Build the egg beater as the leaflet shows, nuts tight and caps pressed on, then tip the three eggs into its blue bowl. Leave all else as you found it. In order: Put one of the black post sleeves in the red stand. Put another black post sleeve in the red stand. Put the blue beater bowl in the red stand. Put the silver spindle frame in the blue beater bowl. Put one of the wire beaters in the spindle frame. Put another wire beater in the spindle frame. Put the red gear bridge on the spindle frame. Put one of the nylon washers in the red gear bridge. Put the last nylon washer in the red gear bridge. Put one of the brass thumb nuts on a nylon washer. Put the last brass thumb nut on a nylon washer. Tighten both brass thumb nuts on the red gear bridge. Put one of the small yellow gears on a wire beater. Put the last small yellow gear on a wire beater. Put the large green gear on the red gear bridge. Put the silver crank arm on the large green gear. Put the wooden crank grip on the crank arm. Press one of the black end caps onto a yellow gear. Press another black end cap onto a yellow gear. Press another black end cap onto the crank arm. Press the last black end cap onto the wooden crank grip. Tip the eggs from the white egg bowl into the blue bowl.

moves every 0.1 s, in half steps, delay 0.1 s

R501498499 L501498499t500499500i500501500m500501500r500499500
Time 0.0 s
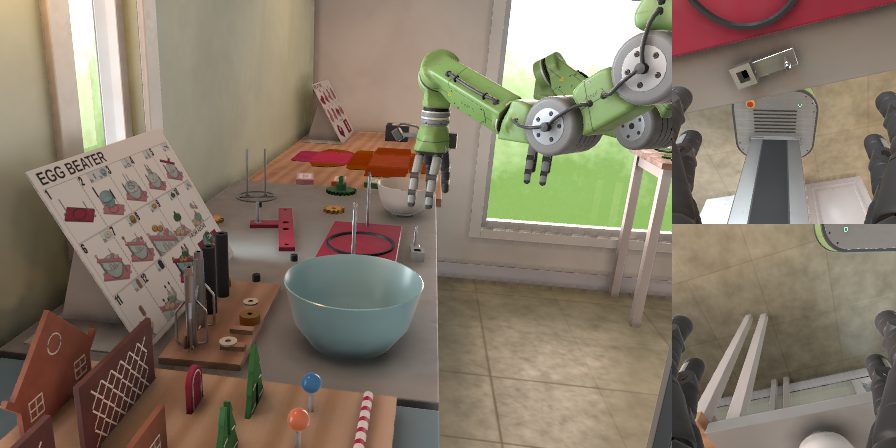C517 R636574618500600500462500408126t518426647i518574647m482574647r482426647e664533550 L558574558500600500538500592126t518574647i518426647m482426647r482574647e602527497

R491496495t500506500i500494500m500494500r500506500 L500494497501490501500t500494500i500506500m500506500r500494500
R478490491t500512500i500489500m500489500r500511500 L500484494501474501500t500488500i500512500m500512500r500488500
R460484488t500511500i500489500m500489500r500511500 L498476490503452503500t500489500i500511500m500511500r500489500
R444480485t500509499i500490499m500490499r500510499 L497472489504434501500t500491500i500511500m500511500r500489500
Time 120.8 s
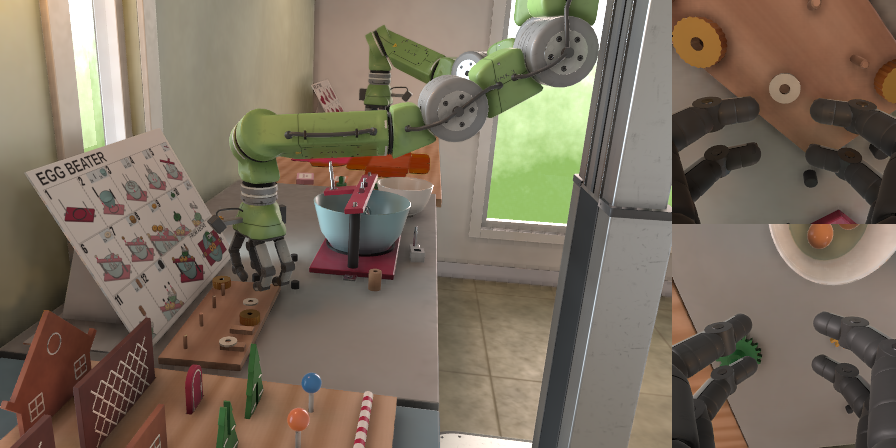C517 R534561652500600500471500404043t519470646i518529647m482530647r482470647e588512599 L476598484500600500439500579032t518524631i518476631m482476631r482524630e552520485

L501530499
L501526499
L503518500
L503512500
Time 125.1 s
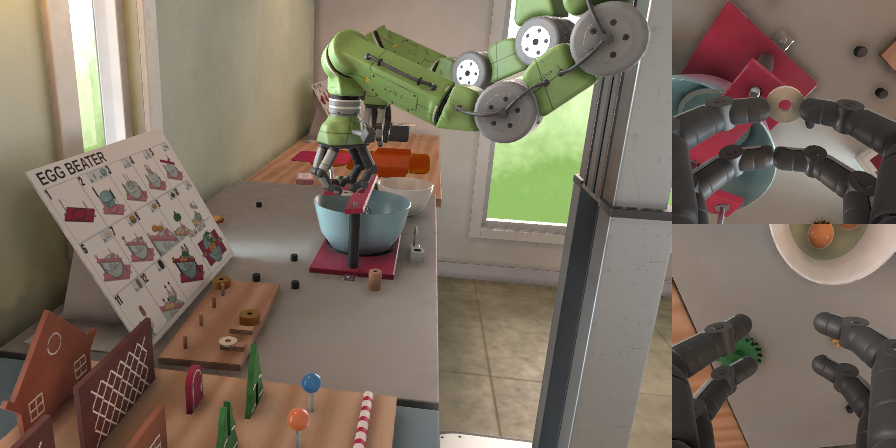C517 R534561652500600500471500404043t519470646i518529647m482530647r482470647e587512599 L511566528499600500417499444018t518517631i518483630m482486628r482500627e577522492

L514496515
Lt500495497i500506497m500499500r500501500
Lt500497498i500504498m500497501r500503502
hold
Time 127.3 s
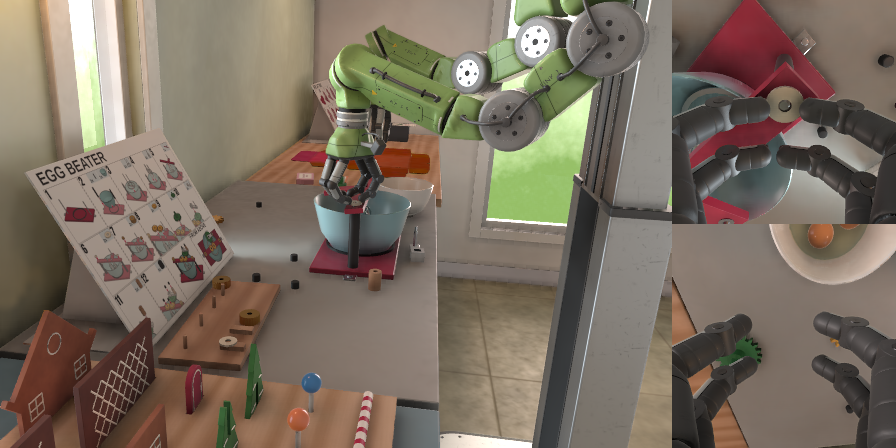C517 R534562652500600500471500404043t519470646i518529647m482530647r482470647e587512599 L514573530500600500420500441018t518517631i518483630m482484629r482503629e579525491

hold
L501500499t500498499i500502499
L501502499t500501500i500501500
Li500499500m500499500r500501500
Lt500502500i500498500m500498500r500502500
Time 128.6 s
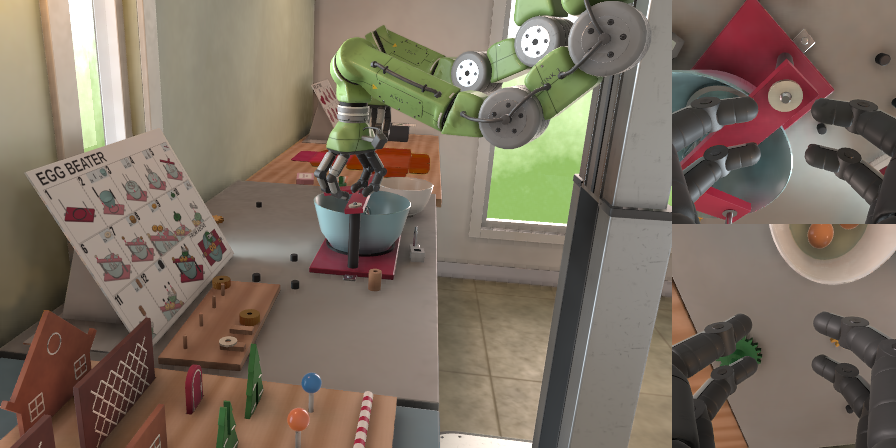C517 R534562652500600500471500404043t519470646i518529647m482530647r482470647e587512599 L515569530500600501420500441034t518525631i518476631m482476631r482524630e579524491

L519450515499486499500
L505442507500482500500
L488446489500482500500
L479460479500484500500
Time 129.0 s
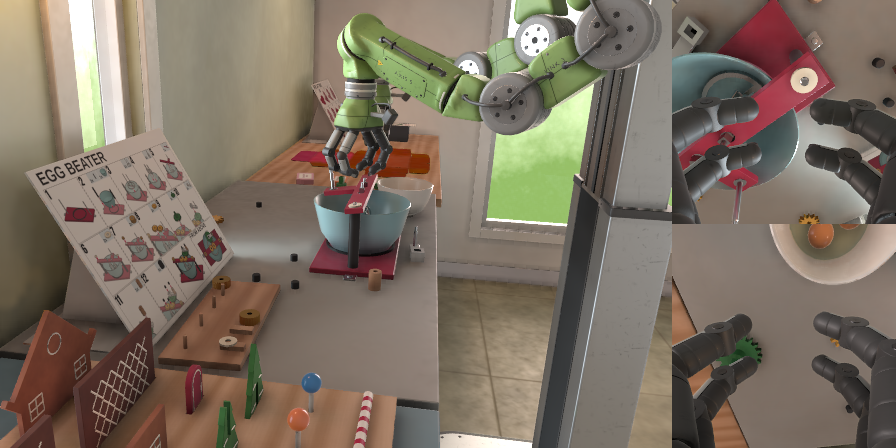C517 R534561652500600500471500404043t519470646i518529647m482530647r482470647e587513599 L517558533500600500426500432032t518524631i518476631m482476631r482524630e579518492

L483480483
hold
hold
hold
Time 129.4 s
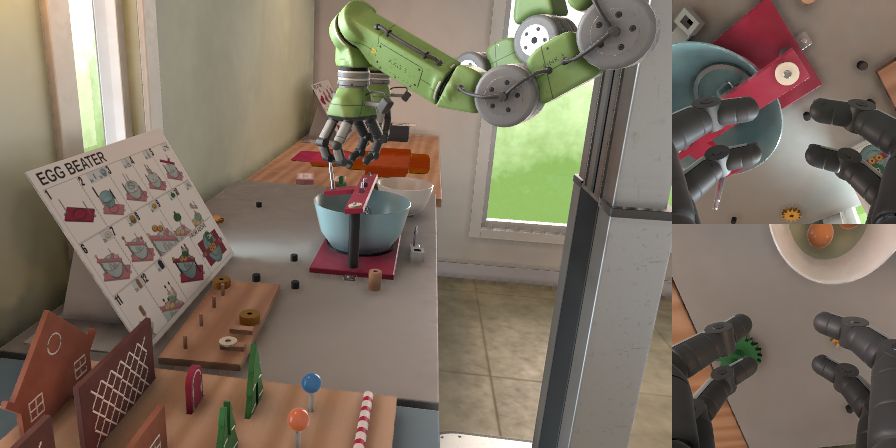C517 R534562652500600500471500404043t519470646i518529647m482530647r482470647e587513599 L514554530500600500430500429032t518524631i518476631m482476631r482524630e577515492

L503498497t500502502i500498502m500498502r500502502
Lt500512510i500488510m500488510r500513510
Lt500525516i500470517m500469517r500531517
Lt500540513i500462514m500462514r500538514
Lt500537505i500468506m500468506r500532506
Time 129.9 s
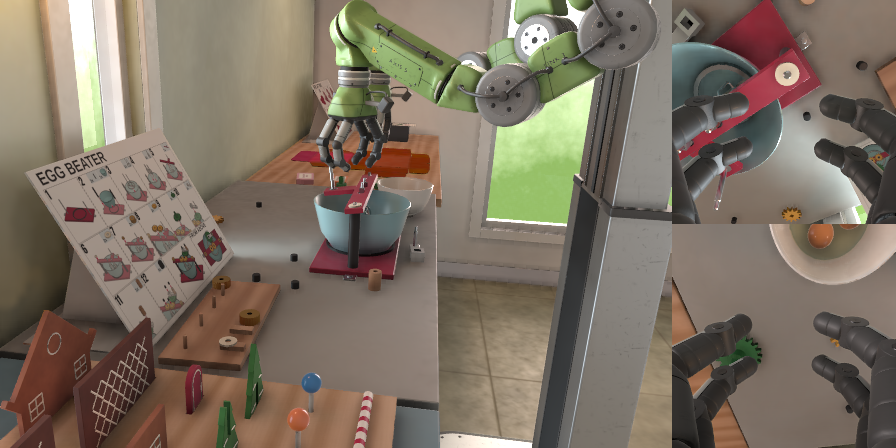C517 R534561652500600500471500404043t519470646i518529647m482530647r482470647e587513599 L514554530500600500430500429059t518537642i518462642m482462642r482538642e577515492

Li500479499m500479499r500521499
Lm500489498
Lt500503499i500495499r500505499
hold
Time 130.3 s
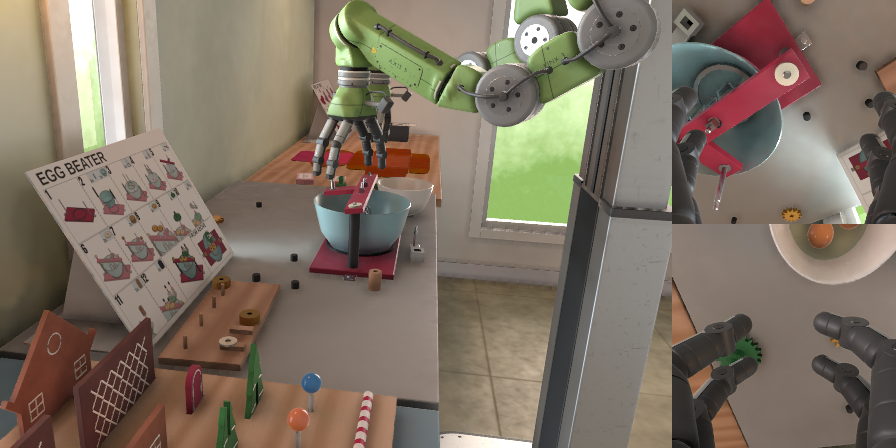C517 R534562652500600500471500404043t519470646i518529647m482530647r482470647e587513599 L514554530500600500430500429126t518573647i518428647m482428647r482572647e577515492

hold
L497504489500498500500t500491500i500506500m500506500r500493500
L490510478500496500500t500487500i500512500m500511500r500488500
L484514467500496500500t500488500i500512500m500512500r500488500
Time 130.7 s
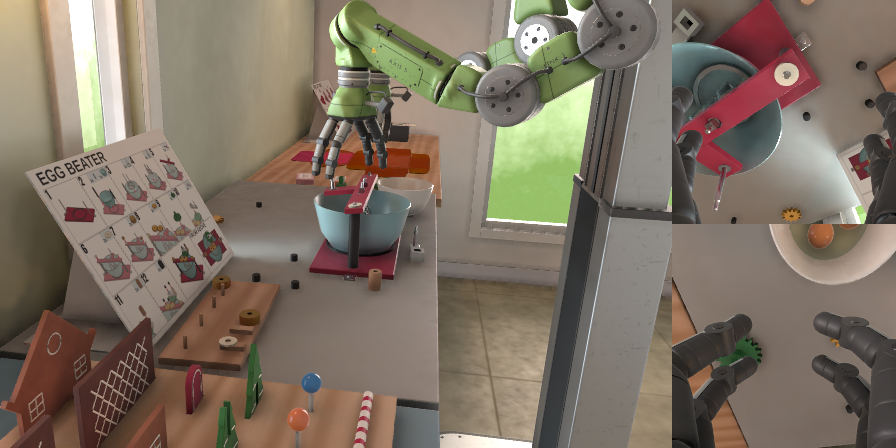C517 R534562652500600500471500404043t519470646i518529647m482530647r482470647e587513599 L514554529500600500430500428126t518572647i518428647m482428647r482572647e577515492

L479516457500494500500t500492500i500511500m500511500r500489500
L474520448500492500500t500494500i500511500m500511500r500489500
L470524444500490500500t500496500i500511500m500511500r500488500
L470526441499488501500t500495500i500511500m500511500r500489500
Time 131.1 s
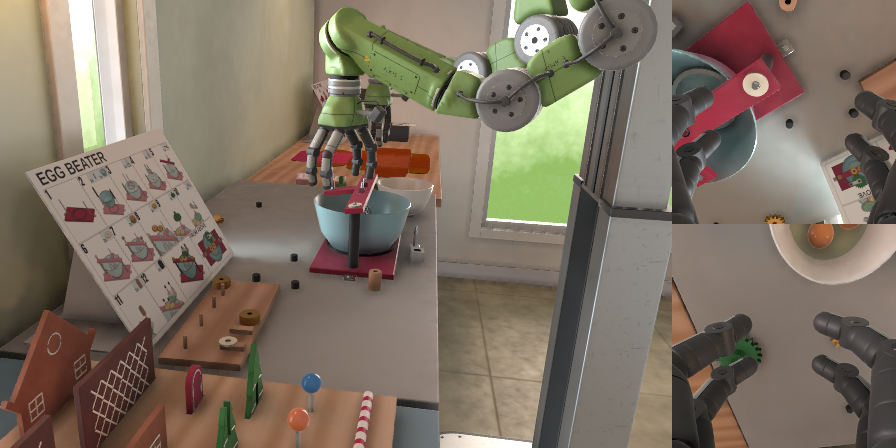C517 R534562652500600500471500404043t519470646i518529647m482530647r482470647e587513599 L509558521501600500433501425099t518558647i518443647m482443647r482556647e577517491

L468524439499486501500t500494500i500511500m500511500r500488500
L470524438499486501500t500492500i500511500m500511500r500488500
L468524439500486503500t500492500i500511500m500512500r500488500
L470526441499486501500t500491500i500512500m500512500r500488500
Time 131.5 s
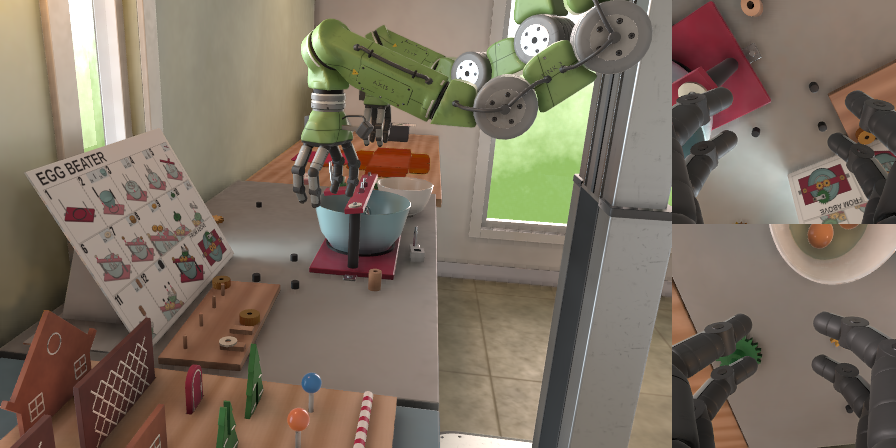C517 R534561652500600500471500404043t519470646i518529647m482530647r482470647e587513599 L502564509501600500441500420078t518550647i518457647m482456647r482542647e574520489

L470524441500486500500t500491500i500512500m500512500r500488500
L468524439500486500500t500492500i500512500m500512500r500489500
L470524438499484501500t500489500i500506500m500505500r500495500
L471524439499484501500t500488500i500505500m500505500r500496500
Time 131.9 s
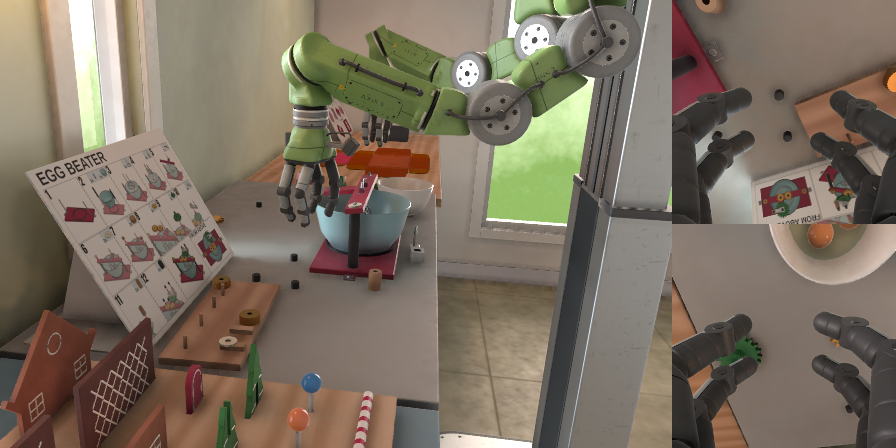C517 R534561652500600500471500404043t519470646i518529647m482530647r482470647e587513599 L496569496501600500449501414053t518539647i518471647m482471647r482528647e570522488

L471524439499484501500t500488500
L468524439499484501500t500498499i500507498m500508498r500493498
L468524439499484501500t500498500i500501500m500501500r500499500
L468524439500486503500t500497500
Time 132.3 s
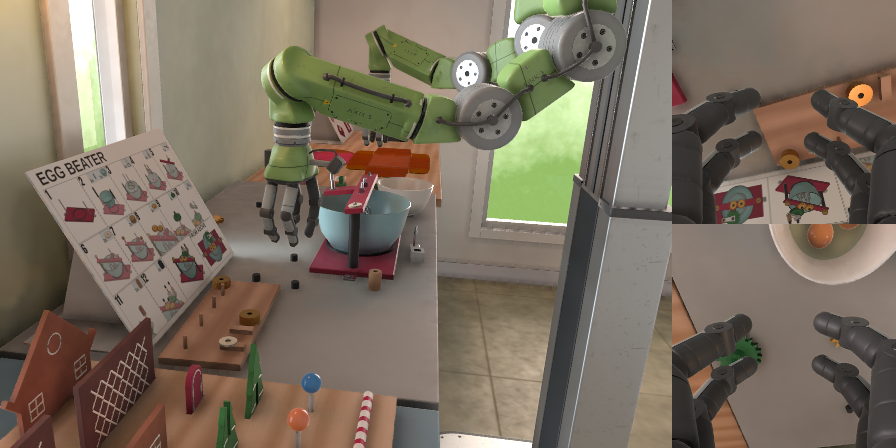C517 R534561652500600500471500404043t519470646i518529647m482530647r482470647e587513599 L489575484501600500460500409035t518527647i518476647m482476647r482523646e565523485

L470524441499486501500
L470524441499486501500m500499500
L470524441500486500500
L470524441500486500500
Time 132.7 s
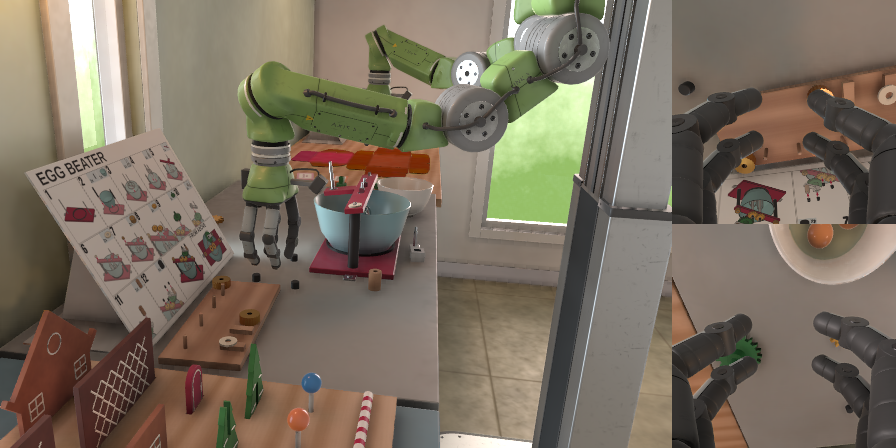C517 R534561652500600500471500404043t519470646i518529647m482530647r482470647e587513599 L482580472500600500469500405032t518524647i518476647m482476647r482524647e558523481

L470524441499486501500
L470524441499486501500
L470524441499488501500
L468522442500490503500
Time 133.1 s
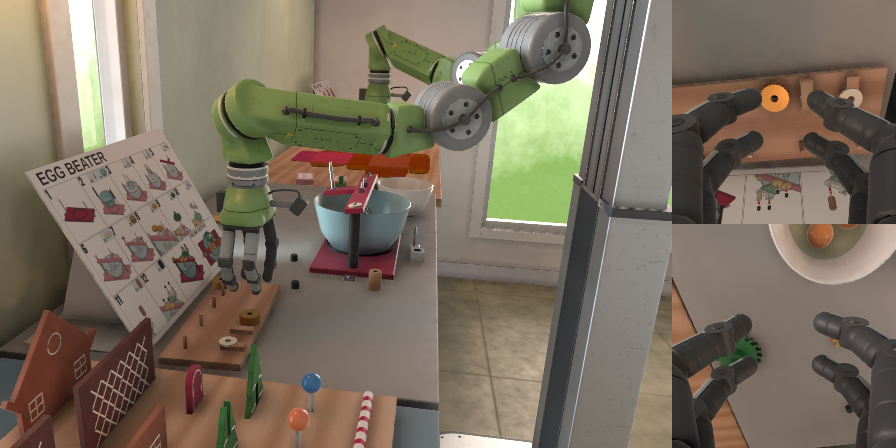C517 R534561652500600500471500404043t519470646i518529647m482530647r482470647e587513599 L475586459501600500479500402032t518524647i518476647m482476647r482524647e550522476

L470522446500490503500
L476518452499492501500
L481516459499496501500
L486510471499498501500
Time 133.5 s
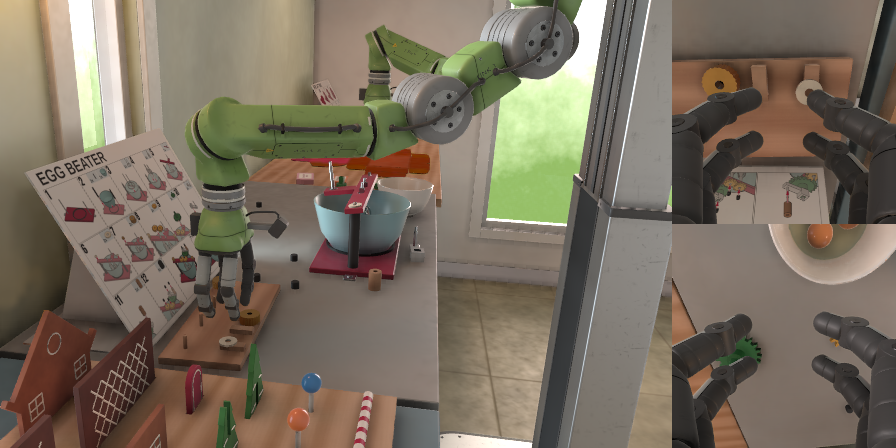C517 R534561652500600500471500404043t519470646i518529647m482530647r482470647e588513599 L469590448501600500486500401032t518524647i518476647m482476647r482524647e542519471

L489506479
L497502489
hold
hold
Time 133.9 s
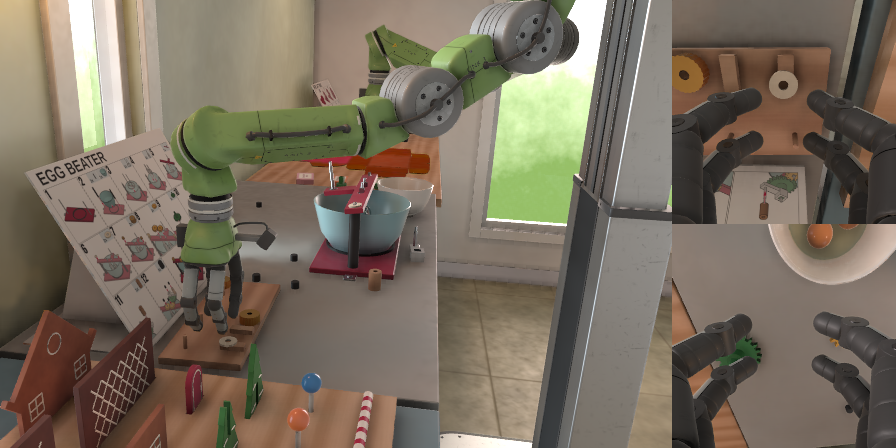C517 R534561652500600500471500404043t519470646i518529647m482530647r482470647e588513599 L466592443500600500487500401032t518524647i518476647m482476647r482524647e538516468

L501498501
L501502501
L500512503
L499522504
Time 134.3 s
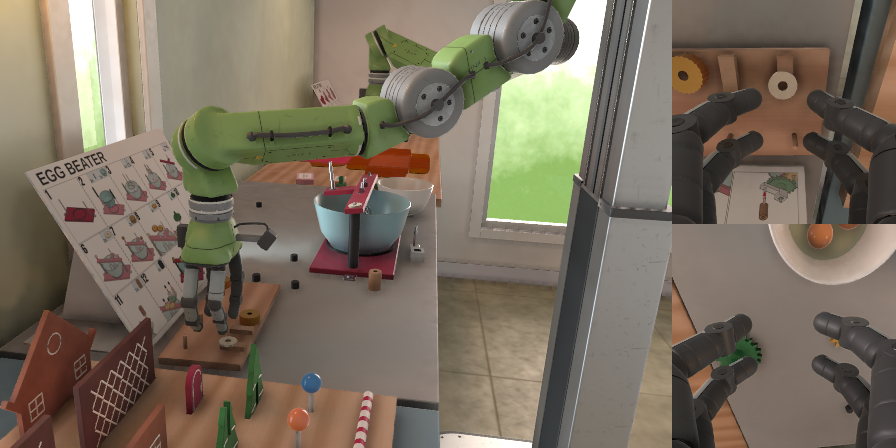C517 R534561652500600500471500404043t519470646i518529647m482530647r482470647e588513599 L466593443500600500487500401032t518524647i518476647m482476647r482524647e538516468

L500530503
L501530501
L503524500
L503518500
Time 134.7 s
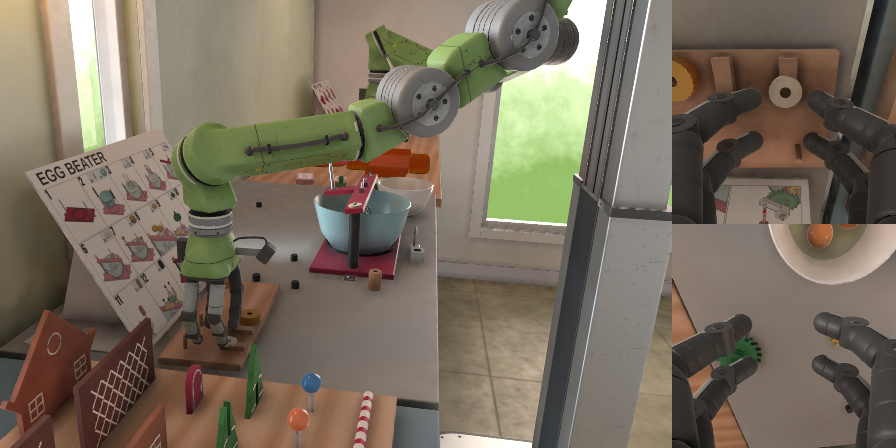C517 R534561652500600500471500404043t519470646i518529647m482530647r482470647e588513599 L465599444500600500487500401032t518524647i518476647m482476647r482524647e536516468

L503512500
L503506500
hold
hold
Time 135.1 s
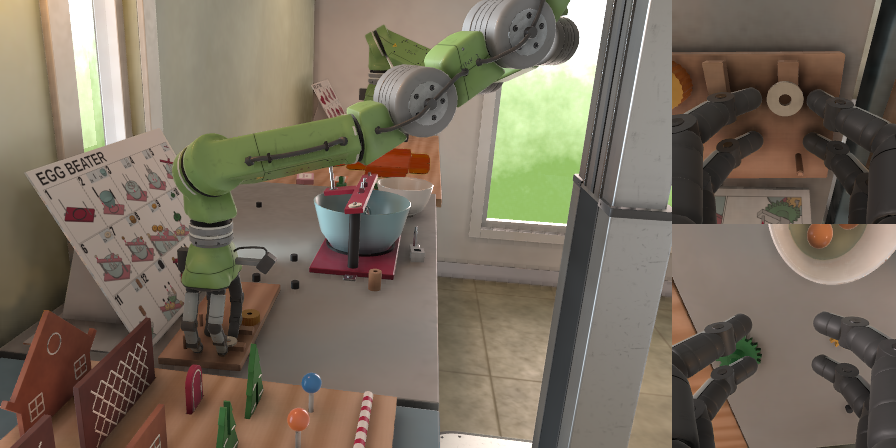C517 R534561652500600500471500404043t519470646i518529647m482530647r482470647e588513599 L465601444500600500487500401032t518524647i518476647m482476647r482524647e536516467

hold
Lt500495500i500505500m500505500r500495500
hold
Lt500495500i500506500m500505500r500494500
Lt500495500i500506500m500505500r500494500
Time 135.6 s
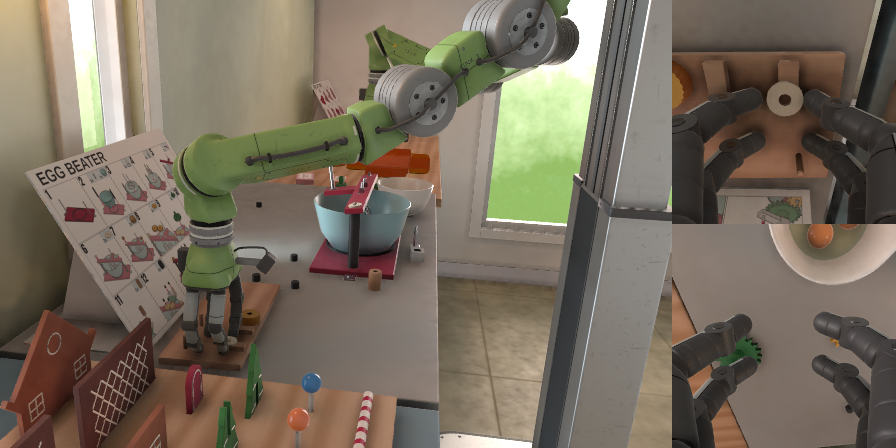C517 R534561652500600500471500404043t519470646i518529647m482530647r482470647e587513599 L466601444500600500487500401028t518520647i518477647m482479647r482521647e536516467

Lt500495500i500506500m500505500r500495500
Lt500499500i500507499m500505500r500494500
Li500508499m500505500r500494500
Lt500500499i500503499m500505500r500494500
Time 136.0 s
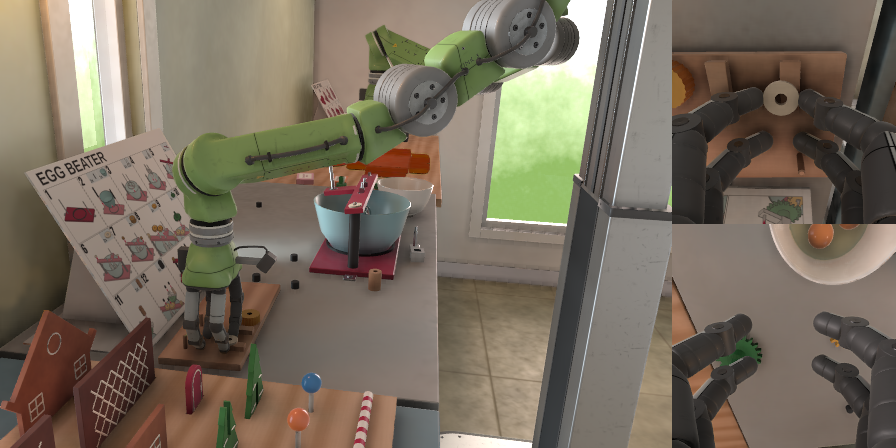C517 R534561652500600500471500404043t519470646i518529647m482530647r482470647e587513599 L466601444500600500487500401023t518517647i518478648m482485647r482515647e535516467

Lm500505500r500494500
Lm500505500r500494500
Lm500505500r500495500
Li500502499m500505500
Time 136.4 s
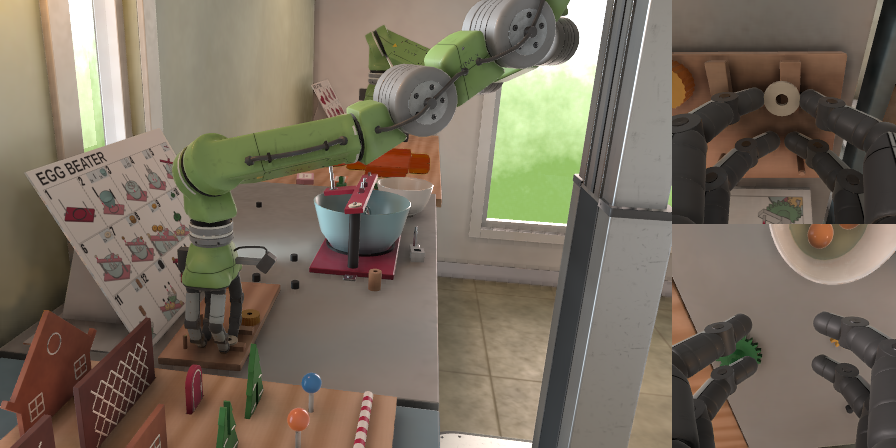C517 R534561652500600500471500404043t519470646i518529647m482530647r482470647e587513599 L465601444500600500487500401024t518518647i518478647m482490647r482508647e535516467

Lt500497499i500506498m500503498r500496498
Lt500494498i500510497m500507496r500492496
Lt500490496i500514495m500512493r500487493
Lr500487493
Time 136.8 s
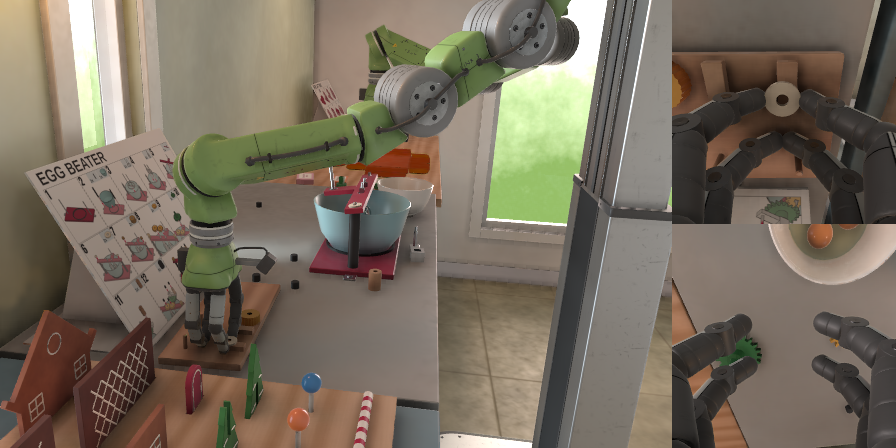C517 R534561652500600500471500404043t519470646i518529647m482530647r482470647e587513599 L465601443500600500487500401022t518517646i518480646m482493646r482506647e536516467

L503490500i500513496
L503474500m500511495
L502464510
L507468528
